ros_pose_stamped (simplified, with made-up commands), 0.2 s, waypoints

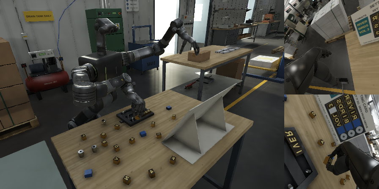R 390 -177 82, 2 -29 -96, 100 4 1, 12, tips 15 27 124, 15 63 125, 7 45 63, -11 42 56, -22 42 51. L 541 338 356, 0 0 -100, -100 1 0, 96, tips 15 12 123, 21 -106 124, 4 -106 125, -13 -107 122, -28 -104 102. Base. Camera 823 -905 612, -43 79 -42, 88 46 -4
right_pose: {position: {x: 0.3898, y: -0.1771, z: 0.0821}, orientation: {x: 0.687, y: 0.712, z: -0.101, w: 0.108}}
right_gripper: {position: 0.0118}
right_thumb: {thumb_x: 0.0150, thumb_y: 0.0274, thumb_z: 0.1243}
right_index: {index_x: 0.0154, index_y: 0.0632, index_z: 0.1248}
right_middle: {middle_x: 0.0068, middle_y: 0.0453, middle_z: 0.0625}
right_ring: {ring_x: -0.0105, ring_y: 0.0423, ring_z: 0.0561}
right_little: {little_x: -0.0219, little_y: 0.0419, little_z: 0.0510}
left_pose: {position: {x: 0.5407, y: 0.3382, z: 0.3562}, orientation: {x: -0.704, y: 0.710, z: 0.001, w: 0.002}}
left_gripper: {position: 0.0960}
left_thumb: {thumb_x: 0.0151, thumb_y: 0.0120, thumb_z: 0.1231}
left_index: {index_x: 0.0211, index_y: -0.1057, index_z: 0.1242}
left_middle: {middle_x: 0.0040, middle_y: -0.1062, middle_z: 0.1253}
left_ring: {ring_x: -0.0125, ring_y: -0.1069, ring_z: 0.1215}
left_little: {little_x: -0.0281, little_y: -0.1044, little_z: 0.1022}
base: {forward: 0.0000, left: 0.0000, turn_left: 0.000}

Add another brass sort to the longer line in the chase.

right_pose: {position: {x: 0.3687, y: -0.1270, z: 0.0792}, orientation: {x: 0.779, y: 0.609, z: -0.115, w: 0.093}}
right_gripper: {position: 0.0000}
right_thumb: {thumb_x: 0.0160, thumb_y: 0.0410, thumb_z: 0.1200}
right_index: {index_x: 0.0174, index_y: 0.0507, index_z: 0.1210}
right_middle: {middle_x: 0.0068, middle_y: 0.0453, middle_z: 0.0624}
right_ring: {ring_x: -0.0099, ring_y: 0.0418, ring_z: 0.0565}
right_little: {little_x: -0.0211, little_y: 0.0411, little_z: 0.0508}
left_pose: {position: {x: 0.5405, y: 0.3393, z: 0.3558}, orientation: {x: -0.704, y: 0.710, z: 0.000, w: 0.001}}
